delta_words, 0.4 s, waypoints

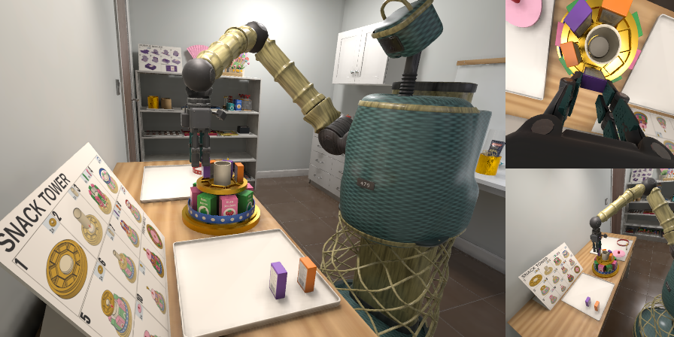R -146 207 773, 0 100 0, 33 0 -94, 35. Camera 400, 1 29 96, 100 -5 0

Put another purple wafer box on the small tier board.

R left 1 down 24 cw 1 close 2
